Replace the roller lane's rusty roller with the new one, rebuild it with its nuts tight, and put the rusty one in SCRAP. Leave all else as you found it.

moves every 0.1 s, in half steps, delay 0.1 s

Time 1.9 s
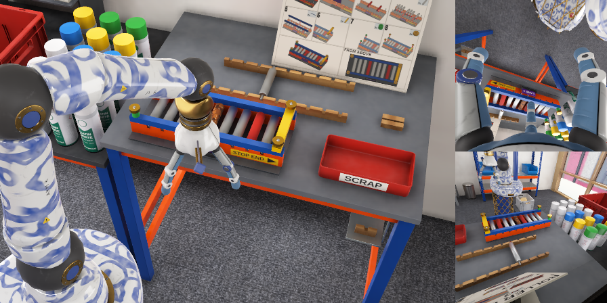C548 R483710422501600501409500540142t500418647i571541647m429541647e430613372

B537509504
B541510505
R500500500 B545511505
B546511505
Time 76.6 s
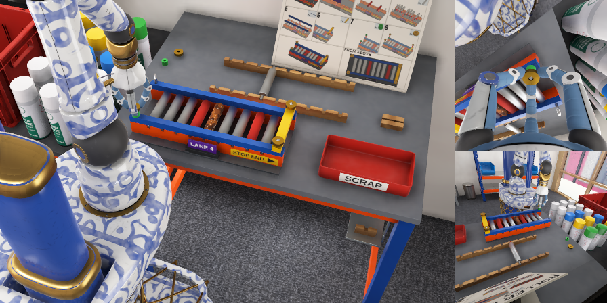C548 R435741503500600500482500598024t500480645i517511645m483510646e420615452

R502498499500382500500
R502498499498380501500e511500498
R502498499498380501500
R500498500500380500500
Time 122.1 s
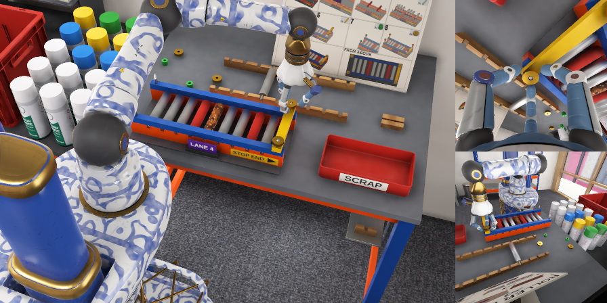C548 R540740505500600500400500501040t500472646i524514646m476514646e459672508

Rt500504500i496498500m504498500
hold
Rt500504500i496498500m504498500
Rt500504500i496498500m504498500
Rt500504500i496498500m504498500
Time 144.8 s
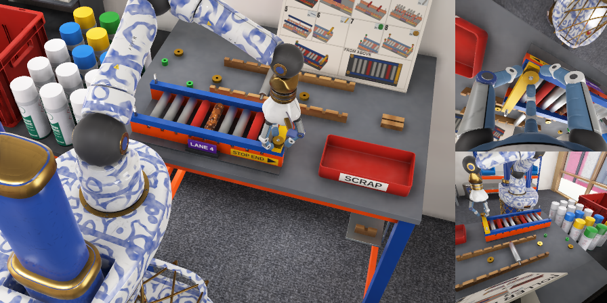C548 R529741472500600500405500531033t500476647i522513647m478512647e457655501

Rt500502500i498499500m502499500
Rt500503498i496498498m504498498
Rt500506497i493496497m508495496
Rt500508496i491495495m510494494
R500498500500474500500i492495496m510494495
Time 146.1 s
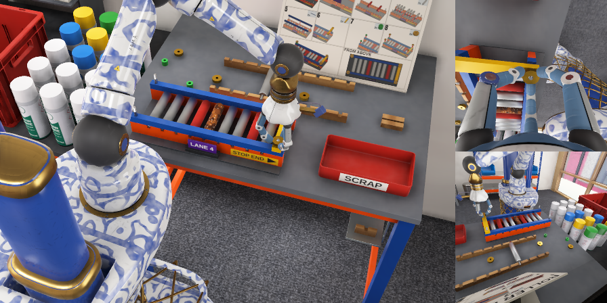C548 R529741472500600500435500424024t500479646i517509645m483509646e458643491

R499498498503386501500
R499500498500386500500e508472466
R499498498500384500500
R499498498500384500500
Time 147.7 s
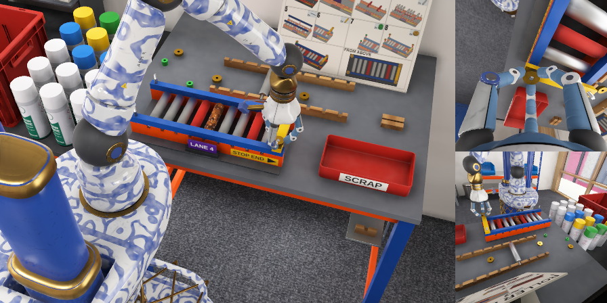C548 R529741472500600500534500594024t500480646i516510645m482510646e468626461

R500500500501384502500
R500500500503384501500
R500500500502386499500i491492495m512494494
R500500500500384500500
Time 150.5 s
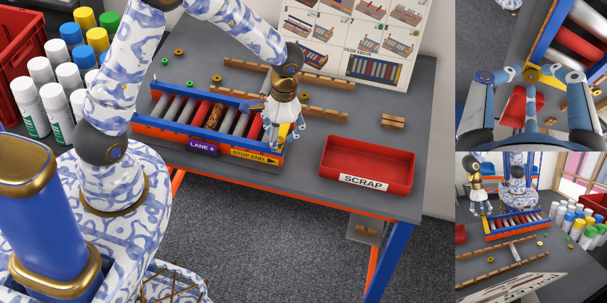C548 R529740472500600500547500588039t500472647i524514647m476513646e467626461

R500500500497616499500
R500500500499618498500e486512536
R499500498500618500500
R500500500500616500500
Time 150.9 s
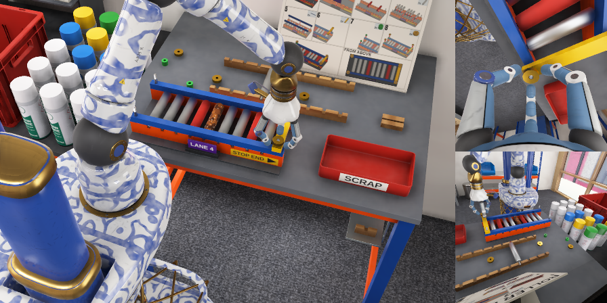C548 R529740472500600500595500531039t500472647i524514647m476513646e465628468

R500500500498616501500
R500500500498620501500
R500500500499618498500
R500500500499616498500e485524542
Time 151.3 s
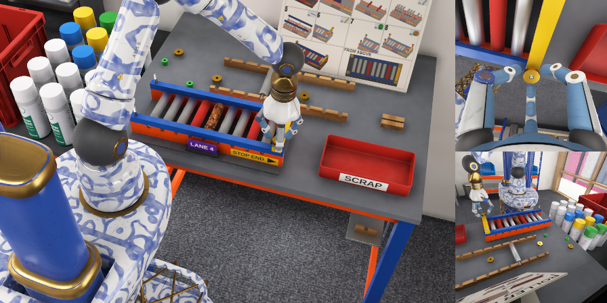C548 R529740472499600500578501438039t500472647i524514647m476513646e463631475

R500500500498618501500
R500500500498618501500
R499500498499618498500
R499500498499616498500
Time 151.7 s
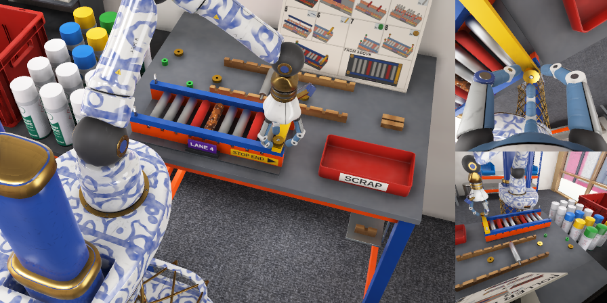C548 R529740472499600500502500400039t500472647i524514647m476513646e460637484

R500500500498618501500e492538542
R501500502498618501500
R500502500500618500500
R499502498500618500500
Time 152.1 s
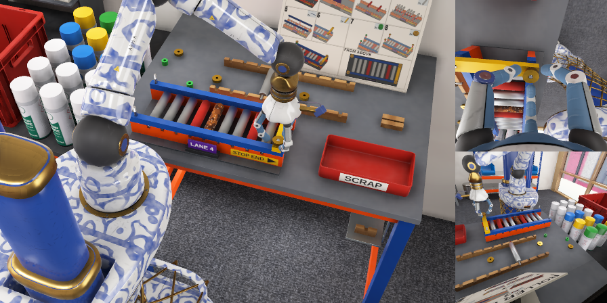C548 R529740472500600500433500426039t500472647i524514647m476513646e458644492

R502502499498620501500e497544536
R501504502498618501500
R500504500500592500500
R499502498500546500500
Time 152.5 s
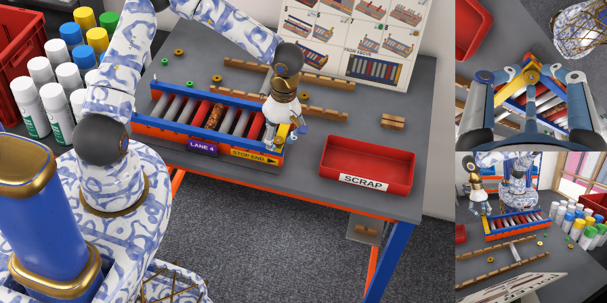C548 R529740472500600500401500514039t500472647i524514647m476513646e457652499

hold
hold
hold
Rt500505500i496498500m504498500
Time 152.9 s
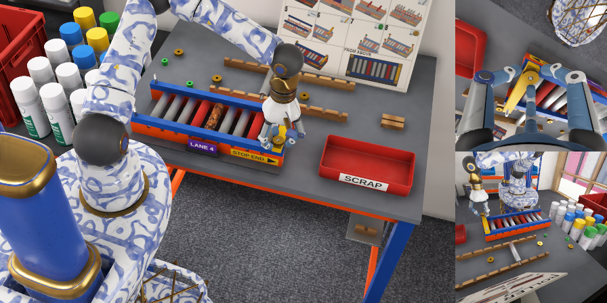C548 R529741472500600500406500534039t500472647i524514647m476513646e457654500

hold
Rt500505500i496497500m504498500
Rt500505500i496497500m504498500
Ri496498500m504498500
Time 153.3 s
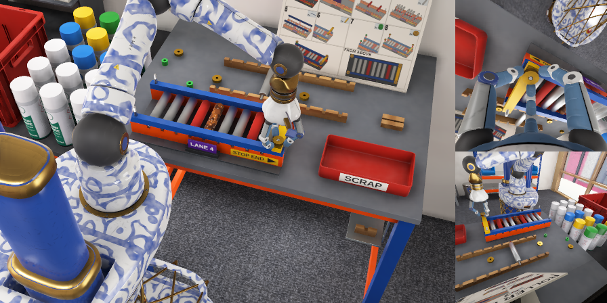C548 R529741472500600500406500534031t500477647i520512647m479512646e457654500

Rt500503498i496498498m504498498
Rt500506497i493496496m507496496
Ri493496496m508495496
R500498500500476500500t500507498i493496497
R500498500500430500500
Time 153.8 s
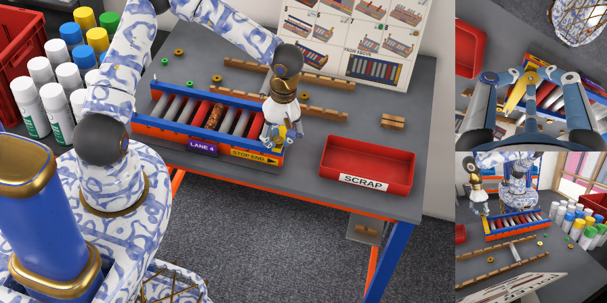C548 R529741472500600500405500532025t500479646i517510646m482510646e457654500

R500498500500396500500e503470479
R500498500502384499500t500507497i493495497m508496497
R500498500502382499500t500508496i492494496m510495496
R500498500502382499500t500509496i491493495m511494495
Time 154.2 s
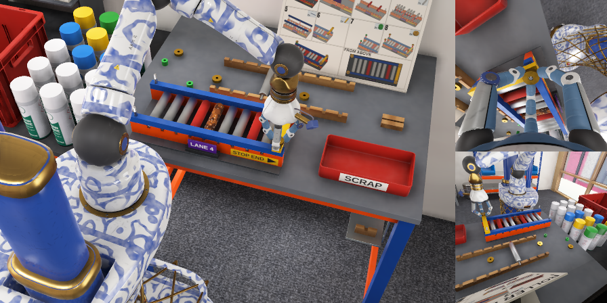C548 R529741472500600500409500459024t500480646i517510646m482510646e457648496

R500498500500382500500i490493495e506468467
R500498500500382500500m511494495
R500498500500382500500
R500498500503382501500i491492495
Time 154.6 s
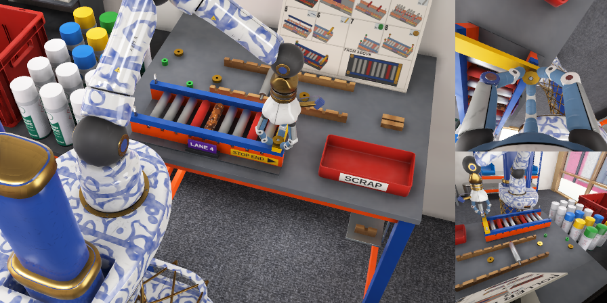C548 R529741472500600500472500404024t500480646i517510646m482510646e459640488

R498498501503382501500
R498498501502384499500e508474466
R498498501500384500500
R500498500500384500500
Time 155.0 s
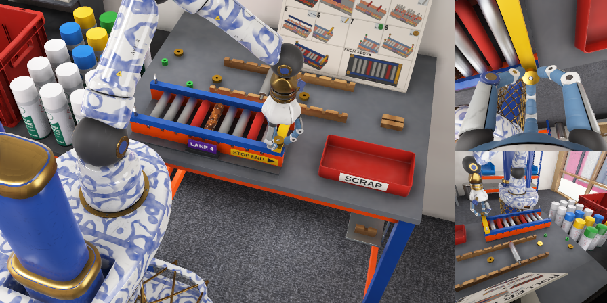C548 R529741472500600500546500411024t500480646i517510646m482510646e461634480

R500498500501384502500
R500498500501384502500
R500498500503384501500
R498498501503386501500
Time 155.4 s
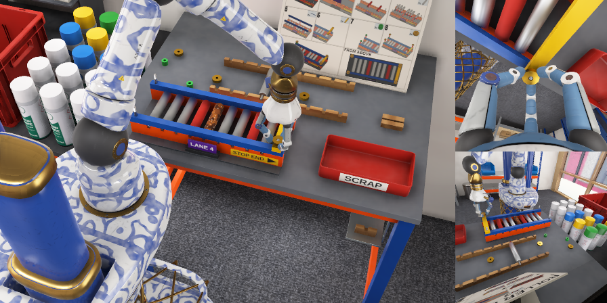C548 R530741472500600500599500488024t500480646i517510646m482510646e464630472

R498498501500384500500
R500498500500384500500
R500498500501382502500e509492474
R500498500501384502500
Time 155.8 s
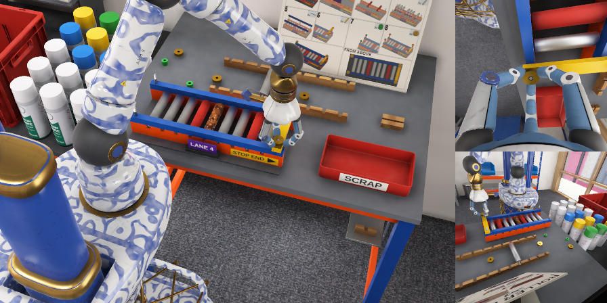C548 R529741472500600500574500567024t500480646i517510646m482510646e466627464

R500498500503384501500
R499498498503382501500
R499498498500384500500
R500498500500384500500
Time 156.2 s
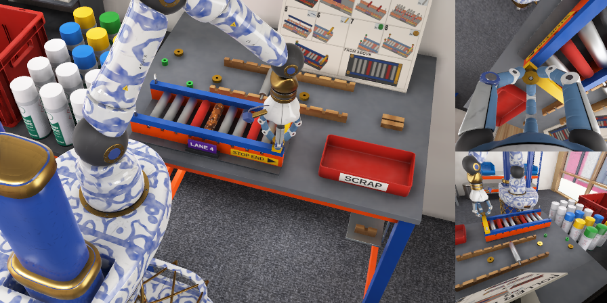C548 R529741472500600500497500600024t500480646i517510646m482510646e469625458

R500498500500382500500
R500498500503384501500
R500498500503384501500
R500498500500384500500
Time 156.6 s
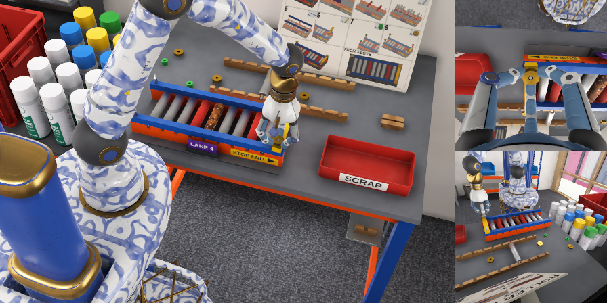C548 R529741472500600500422500563024t500480646i517509646m482510646e471625453

R500498500500384500500e505500482
R500498500500384500500
R500498500502410499500e510500472
R500498500502454499500
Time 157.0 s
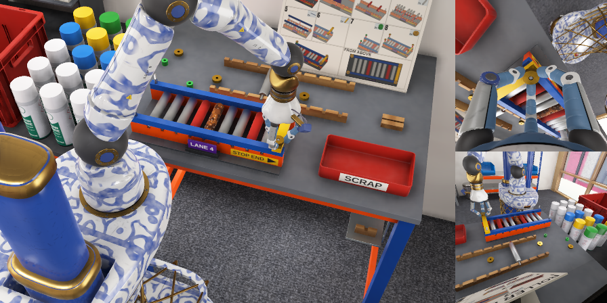C548 R529741472500600499401500484024t500480646i517509646m483510646e473625448

hold
Ri492493496m509494495
Rt500506497i495494497m507495496
R500498500500504500500t500503499i497497499m503497499
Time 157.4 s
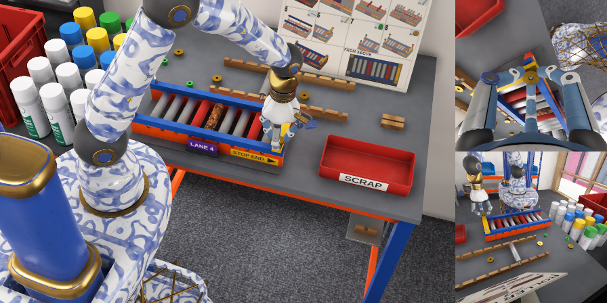C548 R529741472500600500404500473024t500480646i517509646m482510646e474624446

R500498500500512500500t500501500i499500500m501500500
R500498500500526500500t500499500i500501500m500501500
R500500500500542500500t500499500i501501500m499501500
R499498498498566501500t500498499i501501499m498500499
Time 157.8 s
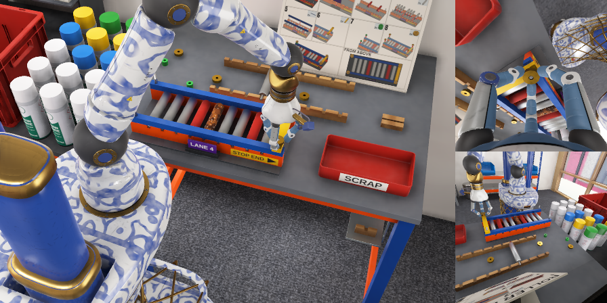C548 R529740472500600500402500482027t500479647i518510647m482511646e473624446

R499496498498594501500t500498500i502501500m497501500
R500496500500612500500t500494500i505503500m496502500
R500498500500618500500t500495500m496502500
R500500500500620500500t500497500m497502500
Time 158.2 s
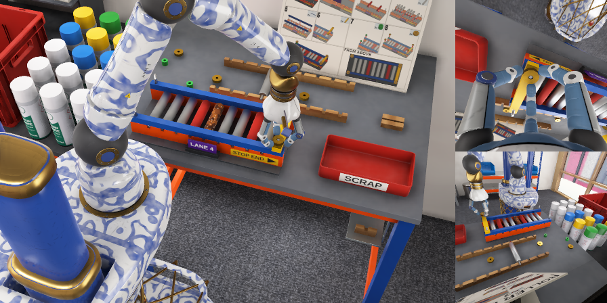C548 R529740472500600500416500554035t500474647i522512646m478513646e472624449

R500500500498620501500
R500500500498620501500i501501500
R500500500497618499500
R500500500499620498500
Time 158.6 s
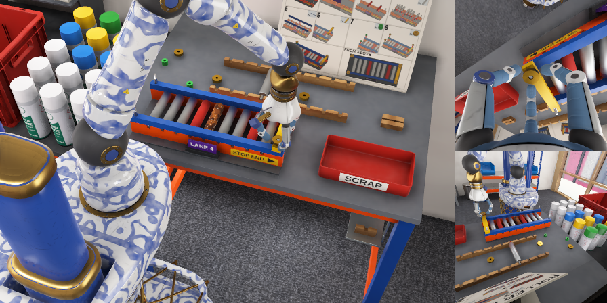C548 R529740472500600500477500597039t500472647i524513646m476514646e470625454

R500500500500620500500
R500500500500618500500e490506531
R500500500498618501500
R498498501498618501500
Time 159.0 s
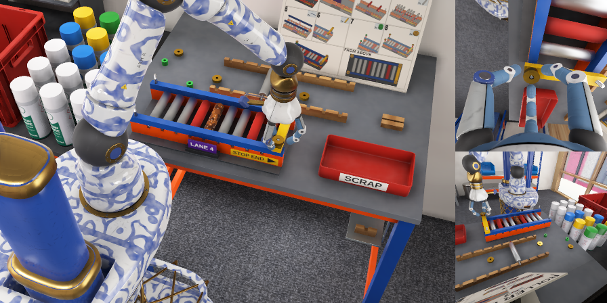C548 R529740472500600500570500572040t500472647i524514646m476514646e467625460

R500500500500618500500
R500500500499618498500
R500500500497620499500
R500500500498618501500
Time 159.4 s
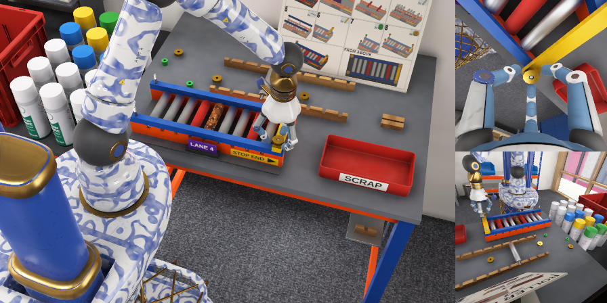C548 R529740472500600500600500492040t500472647i524514646m476514646e465627466

R500500500500618500500e488516539
R499500498500620500500
R500500500497618499500
R500500500497618499500
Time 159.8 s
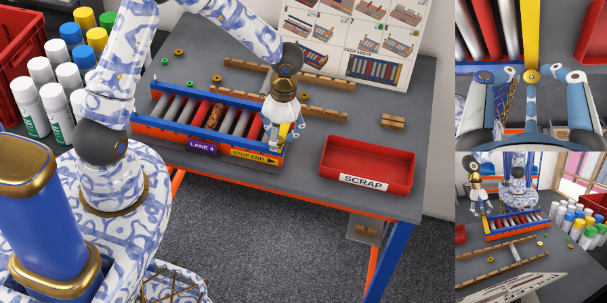C548 R529740472500600500558500418040t500472647i524514646m476514646e463630474

R500500500499620498500
R500500500500618500500
R500500500500616500500
R500500500498616501500e489536544
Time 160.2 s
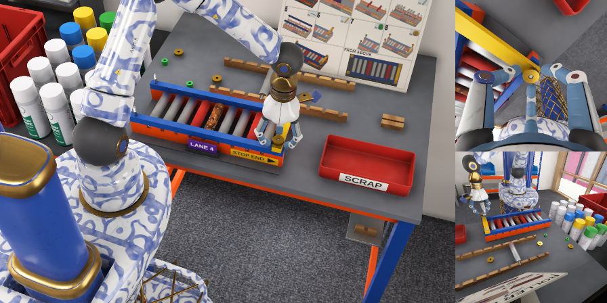C548 R529740472500600500473500404040t500472647i524514646m476514646e460635482

R500500500498618501500
R500500500497620499500
R500502500499618498500
R500504500500618500500
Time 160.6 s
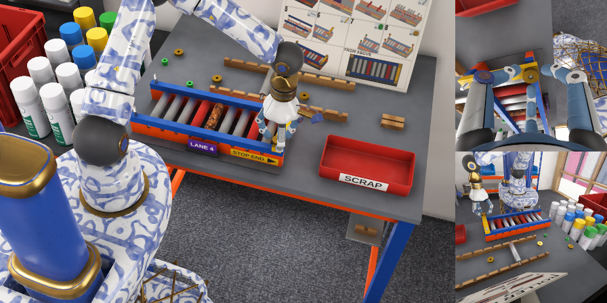C548 R529740472500600500409500459040t500472647i524514646m476514646e458643491

R500504500498620501500e499546537
R500504500498594501500e498544533
R500502500500544500500
hold
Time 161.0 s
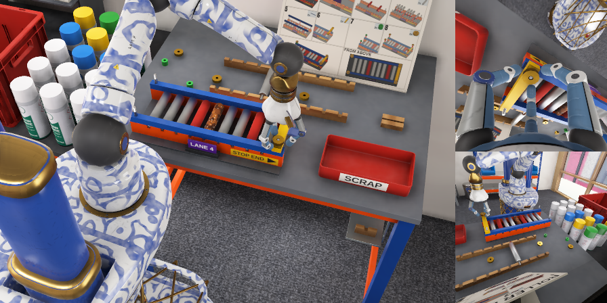C548 R529741472500600500405500531040t500472647i524514646m476514646e457651498

hold
R500500500500500500500
hold
hold
hold
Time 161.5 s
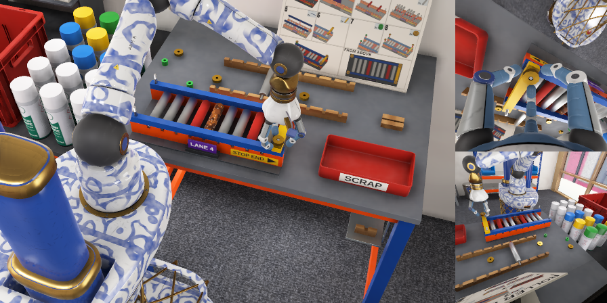C548 R529740472500600500405500532040t500472647i524514646m476514646e457652499

Rt500503500i498499500m501499500
Rt500505500i496498500m506496500
Rt500505500i496498500m503498500
Rt500505500i496498500m503498500
Rt500504500i496498500m503498500
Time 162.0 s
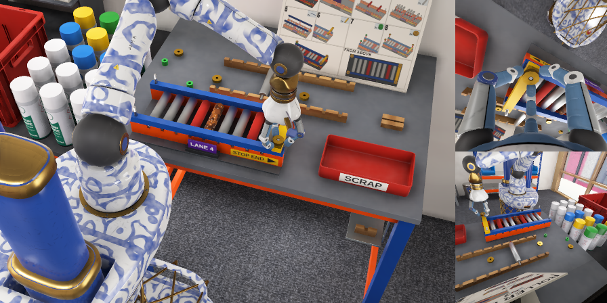C548 R529740472500600500405500532031t500477647i521512646m480512646e457652499

Rt500503500i496498500
Rt500501500i499499500m501500500
Rt500505498i495497498m505497498
Rt500508496i491494495m509494495
Rt500510495i489493494m511493494
R500500500500492500500t500509496m510494495
R500498500500452500500i490494495
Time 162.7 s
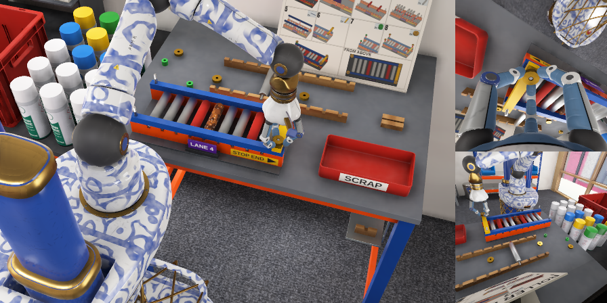C548 R529741472500600500405500532024t500481646i517510646m482510646e457652499

R500498500500408500500e503472479
R500498500500386500500
R498498501502384499500
R498498501503382501500
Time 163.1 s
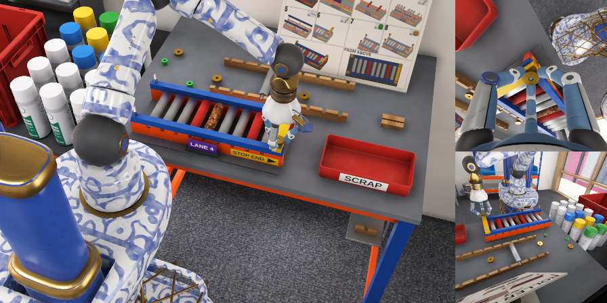C548 R529741472500600500403500477024t500481646i517511646m482510646e457647495

R497498499501382502500e506466467
R498498501500384500500
R498498501500382500500
R497498499502382499500
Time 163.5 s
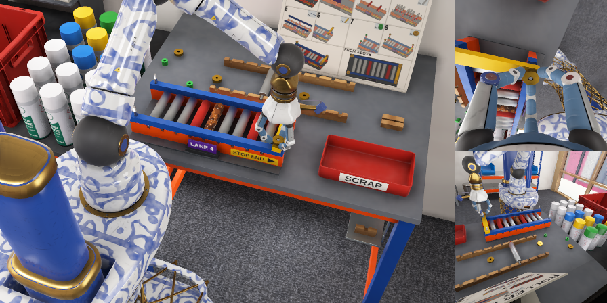C548 R529741472500600500454500411024t500481646i517510646m482510646e459639487

R497498499503384501500
R497498499501384502500
R499498498500382500500
R499498498502382499500e510480464
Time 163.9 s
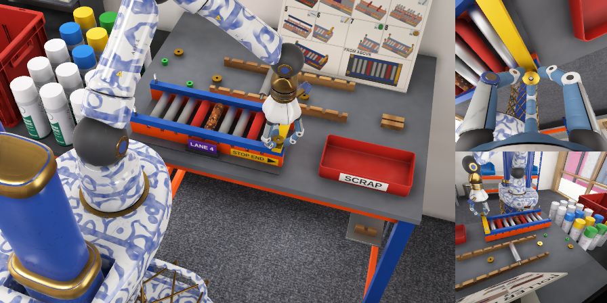C548 R529740472500600500527500404024t500481646i517511646m483510645e462633478

R499498498501382502500i491492495
R499498498501382502500
R499498498500382500500
R499498498502384499500
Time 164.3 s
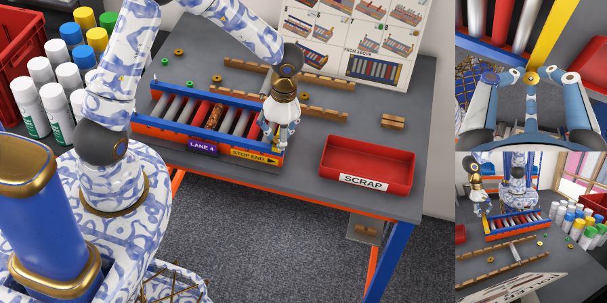C548 R529740472500600500595500469024t500481646i518510646m483510645e464629471

R499498498501384502500
R499498498501382502500
R500498500500382500500
R499498498502382499500
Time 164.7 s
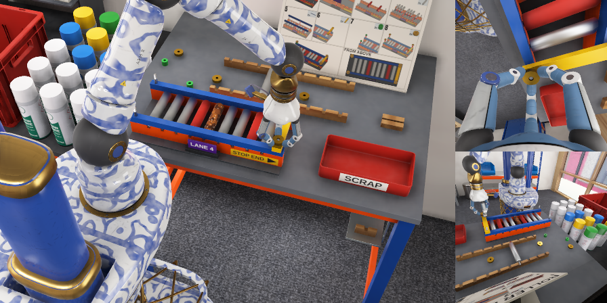C548 R529740472500600500585500553024t500481646i518510646m483511645e467626463

R499498498501382502500
R500498500501382502500
R500498500500382500500
R500498500502382499500e507496481
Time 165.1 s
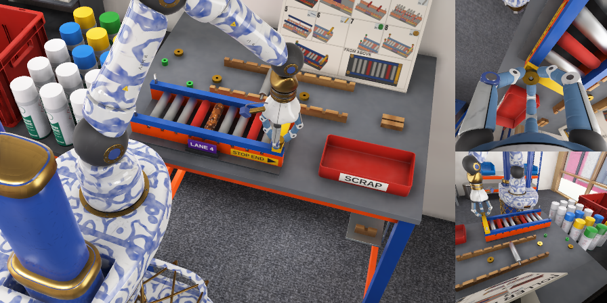C548 R529740472500600500515500599024t500481646i518510646m483510645e469625457

R500498500501382502500
R500498500501382502500
R500498500502382499500
R500498500502384499500
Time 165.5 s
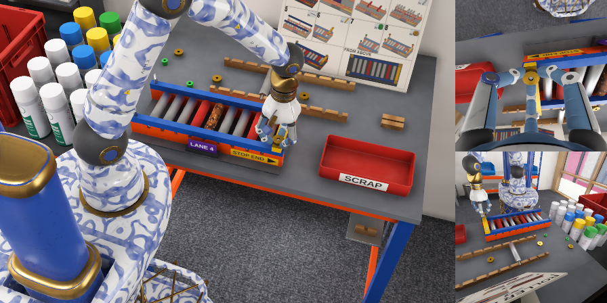C548 R529740472499600500434500575024t500481646i518510646m483510645e471625453

R500498500500382500500i490493495m509493495
R500498500500382500500
R500498500501390502500
R500498500501430502500e509502474
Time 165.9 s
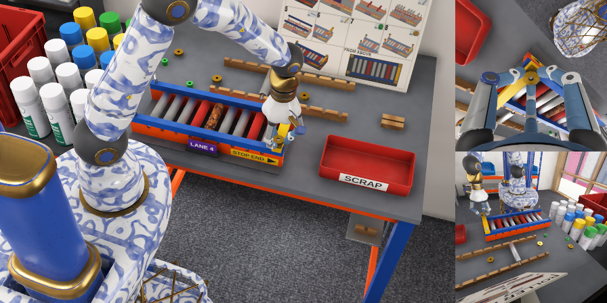C548 R529740472500600500400500499024t500481646i517510646m482510645e473624447

hold
hold
hold
R498498501500508500500t500504498i495496498m505497498
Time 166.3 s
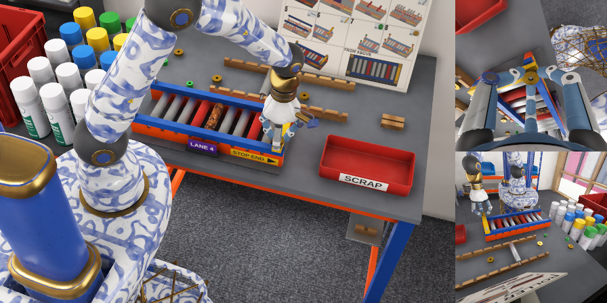C548 R529740472500600500405500468024t500481646i517510646m482510645e474625444

R498498501500518500500t500499500i499500500m500499500e499498496
R500498500500534500500i501501500m499500500
R500498500500552500500t500499500m498501500
R500498500500578500500t500499500i502501500m498501500
